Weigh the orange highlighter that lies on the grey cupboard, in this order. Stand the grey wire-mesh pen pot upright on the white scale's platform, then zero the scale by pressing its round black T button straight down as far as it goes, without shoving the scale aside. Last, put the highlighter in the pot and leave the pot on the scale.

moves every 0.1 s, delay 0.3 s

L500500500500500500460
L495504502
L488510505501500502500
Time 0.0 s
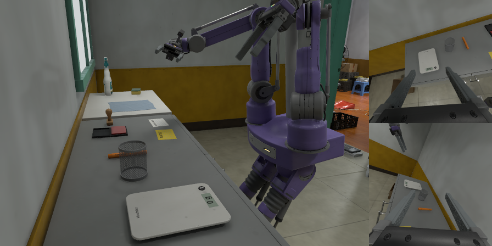C518 R483521535487512402407463507080e590482592 L538515421440576475481517597080e619483529

L478518509501500503500
L469526512501501504500
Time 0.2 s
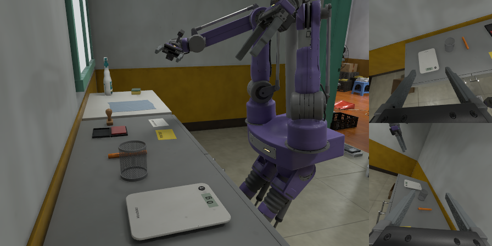C518 R483521535487512402407463507080e590482592 L537515421440576475481517597063e619483529

L463531515502501505500
L460533515502501506500
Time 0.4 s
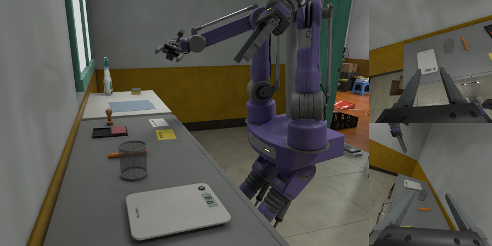C518 R483521535487512402407463507080e590482592 L533519423439575476480515597040e620483529

L459533516502501506500
L459533516502501506500
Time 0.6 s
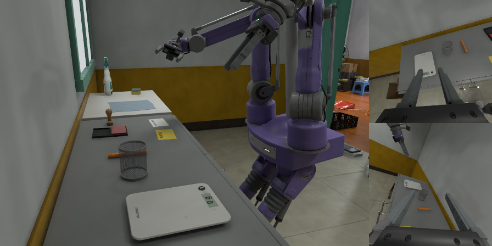C518 R483521535487512402407463507080e590482592 L523527427435573477481513597040e622483527

L460534516502501506500
L460534516502501506500
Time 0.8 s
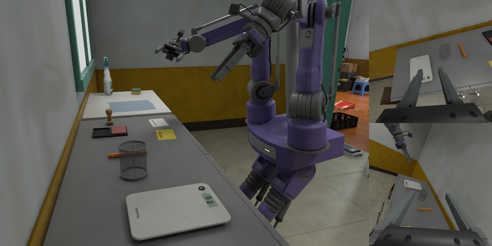C518 R483521535487512402407463507080e590482592 L516533429433571478481511597040e622483524

L459533516502500506500
L459533515502500505500
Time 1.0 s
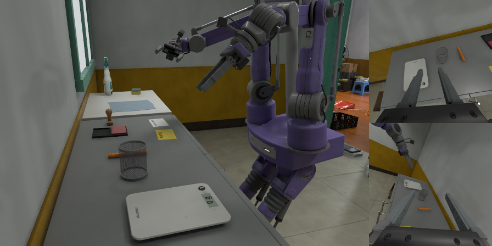C518 R483521535487512402407463507080e590482592 L505542433429567480481509598040e621482521

L460533516502501505500
L460534516502501506500
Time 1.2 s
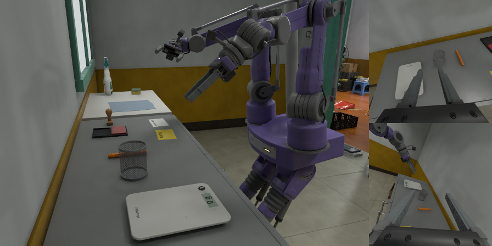C518 R483521535487512402407463507080e590482592 L499547436426565481481507598040e619482516

L461532515502501506500
L463530514502501505500
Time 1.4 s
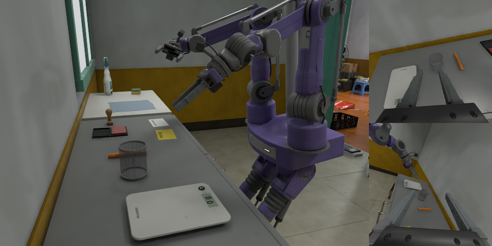C518 R483521535487512402407463507080e590482592 L490554439424562482481505598040e614482511

L470525512502501504500
L479518509
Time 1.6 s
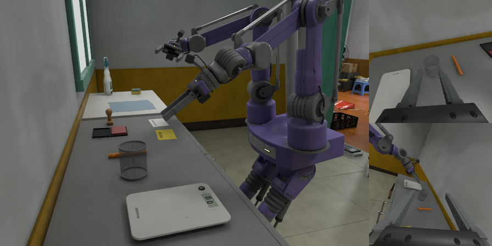C518 R483521535487512402407463507080e590482592 L481561442421559483481503598040e608482506

L489510505501500501500
L496504502
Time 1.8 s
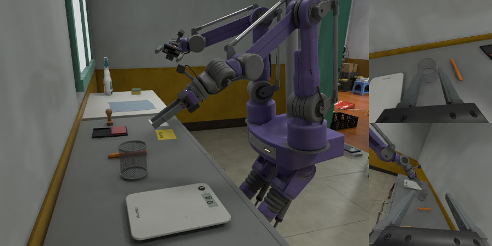C518 R483521535487512402407463507080e590482592 L473568445419556485482501598040e601484503

hold
hold
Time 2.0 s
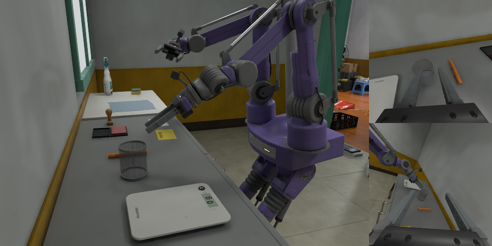C518 R483521535487512402407463507080e590482592 L472570446419556485482500598040e599485501

L494505499
L487512497
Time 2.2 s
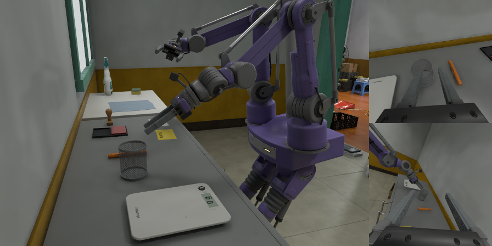C518 R483521535487512402407463507080e590482592 L471570446419556485482500598040e598485501

L481516496
L480518496
L481517497
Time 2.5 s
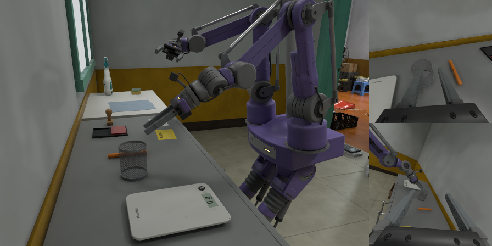C518 R483521535487512402407463507080e590482592 L469572446419556485482500598040e595486500

L482515497
L484513498
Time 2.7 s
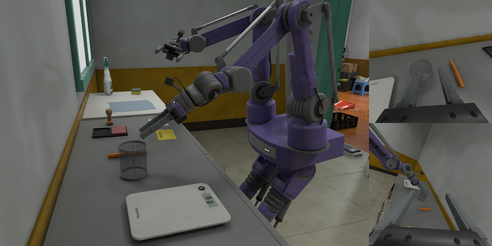C518 R483521535487512402407463507080e590482592 L466575445419556485482500598040e591488497

L487510498
L493505499
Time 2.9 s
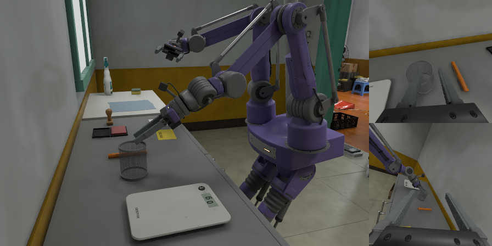C518 R483521535487512402407463507080e590482592 L462578444419556485482500598040e586490495

hold
hold
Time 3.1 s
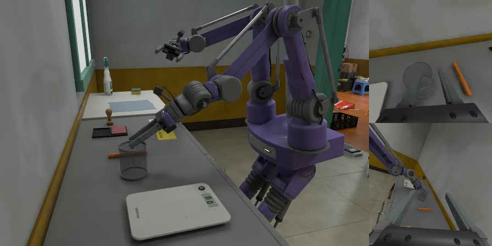C518 R483521535487512402407463507080e590482592 L458582444419556485482500598040e583492494

L500500500500500500460
hold
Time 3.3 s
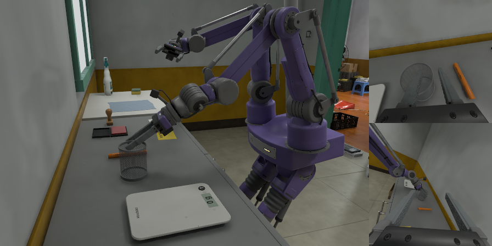C518 R483521535487512402407463507080e590482592 L457582444419556485482500598040e583492493

hold
hold
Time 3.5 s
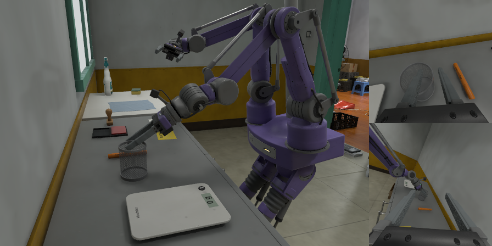C518 R483521535487512402407463507080e590482592 L457582444419556485482500598040e583492493

hold
hold
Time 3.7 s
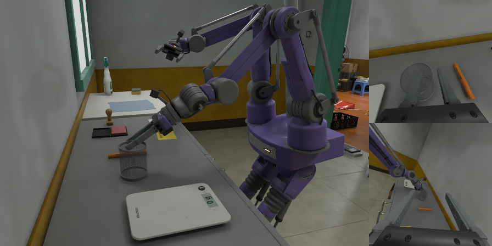C518 R483521535487512402407463507080e590482592 L457582444419556485482500598013e583492493

L500499500
L500491499
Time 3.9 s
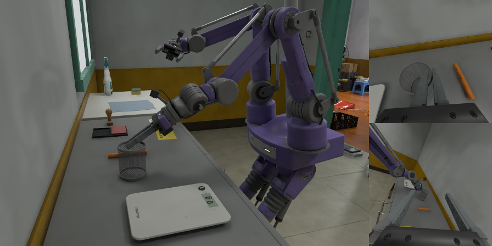C518 R483521535487512402407463507080e590482592 L457582444419556485482500598009e583492493

L501481498
L504470494
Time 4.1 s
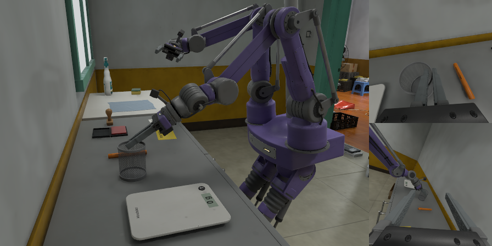C518 R483521535487512402407463507080e590482592 L457581444419556485482500598009e583492494

L508464487500498501500
L514469474500495501500
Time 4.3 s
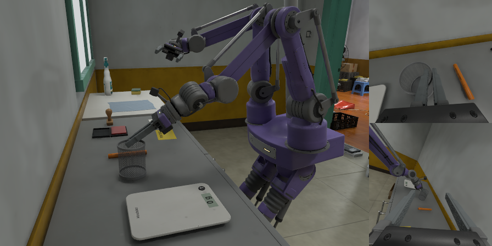C518 R483521535488512402407463507080e590482592 L457577443419556485482500598009e585491494

L520480462499493501500
L523490454499492500500
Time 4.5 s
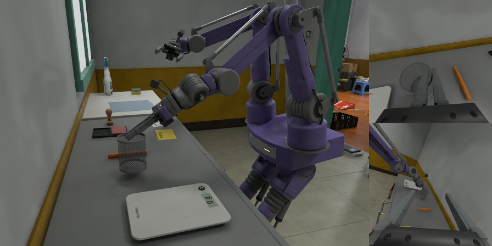C518 R483521535488512402407463507080e590482592 L460569439419556484480500598009e589489496

L524495452500491500500
L525498452500491500500
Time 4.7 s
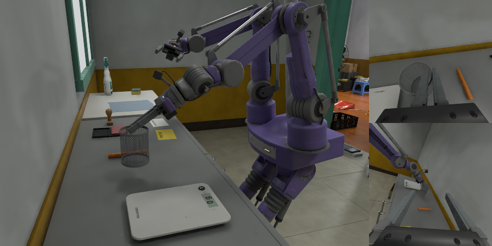C518 R483521535488512402407463507080e590482592 L463566433419556480476500597009e591488496

L525498453500491500500
L525499453500491500500
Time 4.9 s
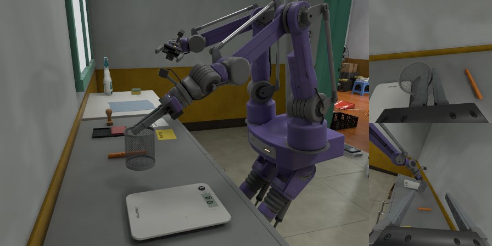C518 R483521535488512402407463507080e590482592 L468565423421556475470500595009e592488495

L524501454499491500500
L521508459499492500500
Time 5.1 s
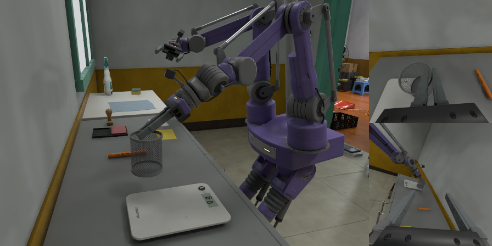C518 R483521535488512402407463507080e590482592 L475564410423556469462499593009e593488493

L517516467500494500500
L510519481500496500500
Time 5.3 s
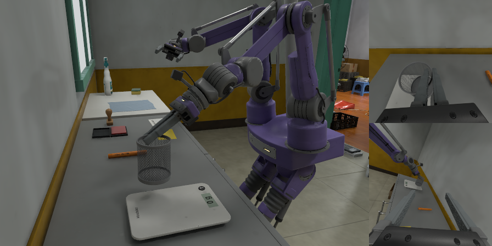C518 R483521535487512402407463507080e590482592 L479565403425556465458500591009e592488491

L504517493
L501510500
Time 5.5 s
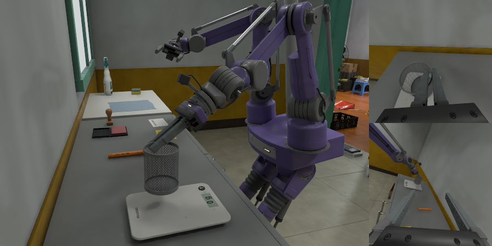C518 R483521535487512402407463507080e590482592 L483568396426555462454499589009e591490488

hold
hold
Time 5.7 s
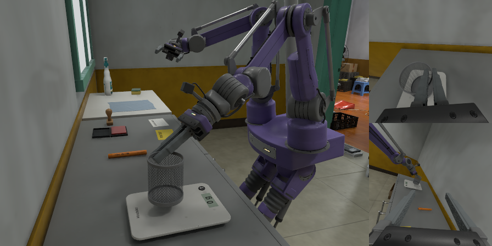C518 R483521535487512402407463507080e590482592 L484572394427555461452500588009e590491487

hold
L500505500
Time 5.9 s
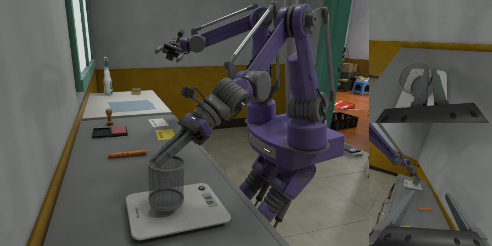C518 R483521535487512402407463507080e590482592 L484573394427556460452500588009e590491486

L500510500
L500512500
L500511500
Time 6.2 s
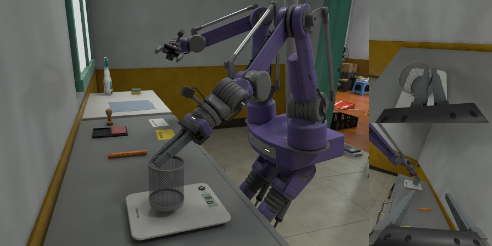C518 R483521535487512402407463507080e590482592 L484573394427556461452500588009e589491486

hold
hold
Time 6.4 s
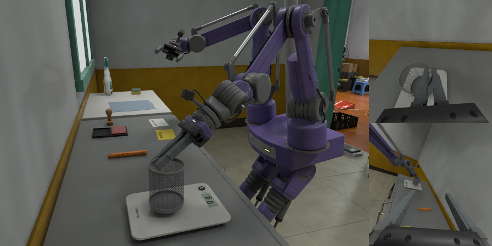C518 R483521535487512402407463507080e590482592 L484576394427555461452500588009e588492485

L500501500
hold
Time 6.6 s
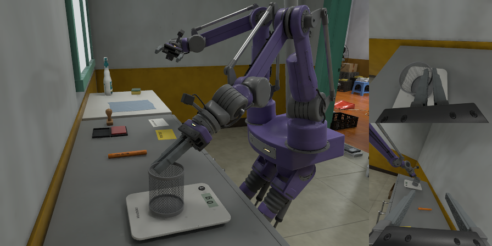C518 R483521535487512402407463507080e590482592 L484577394427555460452500588009e588492485

L500501500500500500526
hold
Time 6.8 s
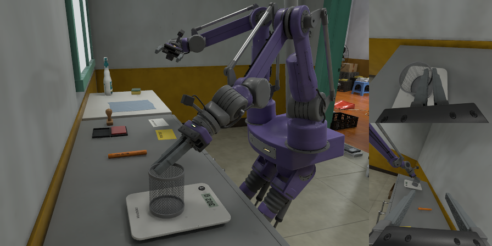C518 R483521535487512402407463507080e590482592 L484577394427556460452500588009e588492485

hold
hold
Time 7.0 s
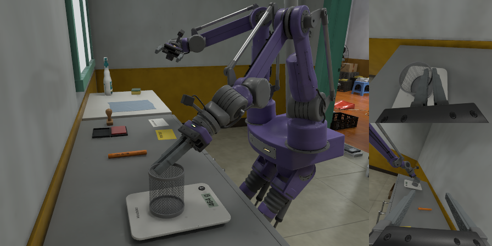C518 R483521535487512402407463507080e590482592 L484577394427556460452500588009e588492485

L501499501
L507495503
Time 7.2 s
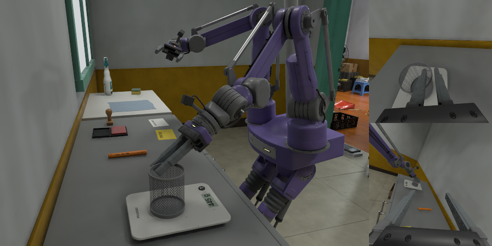C518 R483521535487512402407463507080e590482592 L484578394427556460452500588035e588492485

L514489507
L522482512
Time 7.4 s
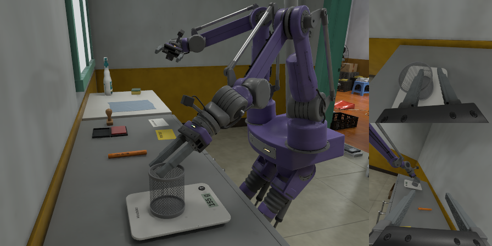C518 R483521535487512402407463507080e590482592 L484577394427556460452500588035e588492485

L529480516
L535488518500500499500
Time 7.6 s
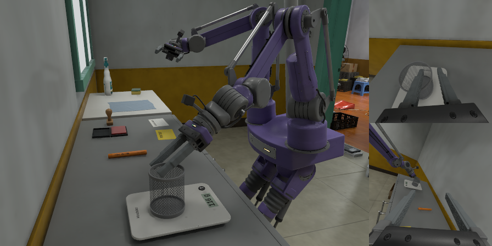C518 R483521535487512402407463507080e590482592 L487575395427556460452500588035e590490487

L538500519501500499500
L537516519501499498500
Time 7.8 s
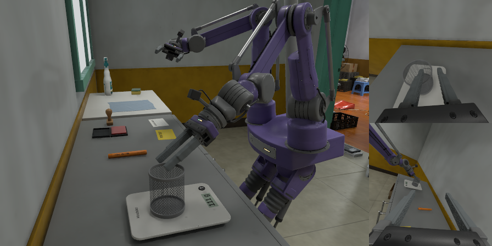C518 R483521535488512402407463507080e590482592 L493571399427556460452500588035e595487492

L533529517501499498500
L523536512501500498500
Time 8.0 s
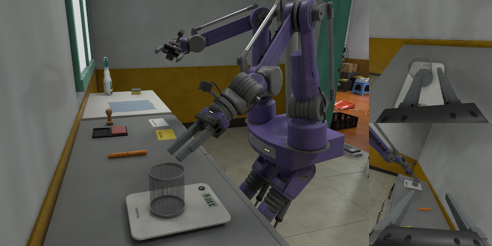C518 R483521535488512402407463507080e590482592 L499570402427556460452500588035e600485497

L514537507
L506531502
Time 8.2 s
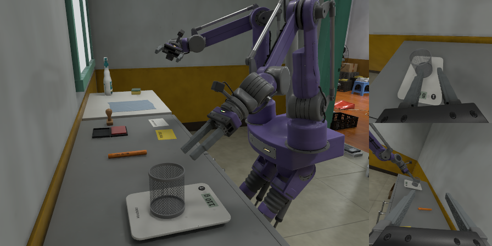C518 R483521535488512402407463507080e590482592 L506574406428557460452500588035e602484499

L501521500
L499511500
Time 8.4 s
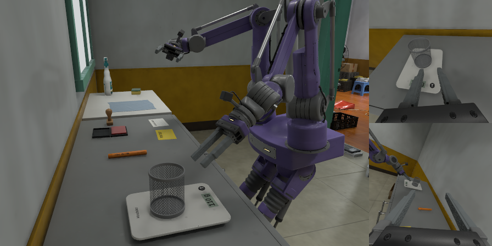C518 R483521535487512402407463507080e590482592 L511582408429558461452500588035e600485496

hold
hold
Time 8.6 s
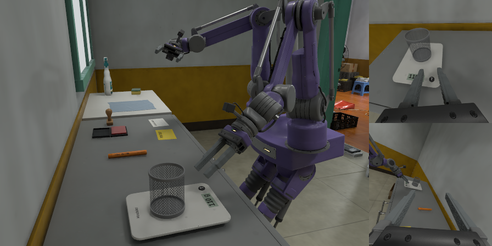C518 R483521535487512402407463507080e590482592 L512589408429558461452500588035e597487493

hold
L500500500500500499465
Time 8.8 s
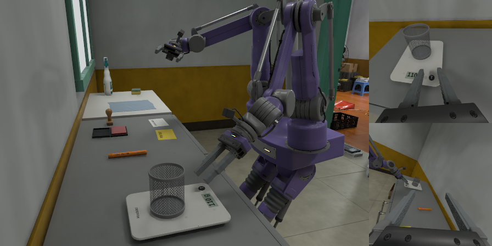C518 R483521535487512402407463507080e590482592 L511590408429558461452500588035e597487492

hold
hold
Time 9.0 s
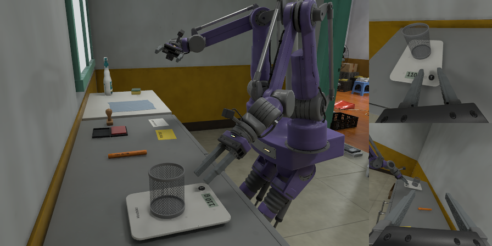C518 R483521535487512402407463507080e590482592 L511590408429559461452500588035e597487492

hold
hold
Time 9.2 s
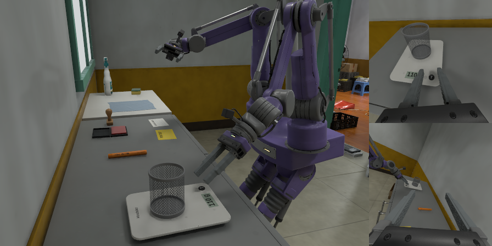C518 R483521535487512402407463507080e590482592 L511590408430559461452501588035e597487492

hold
hold
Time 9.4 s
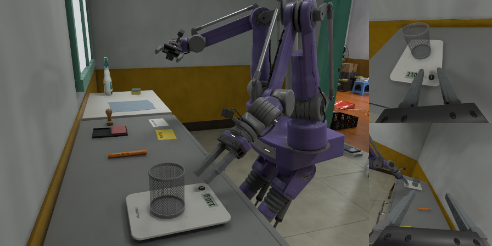C518 R483521535487512402407463507080e590482592 L511590409430559461452501588025e597487492

hold
L500504500
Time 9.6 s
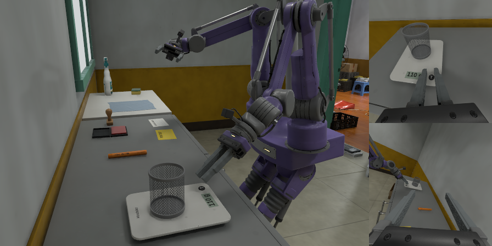C518 R483521535487512402407463507080e590482592 L511590409430559461452501588000e597487492

L501510499
L500513499
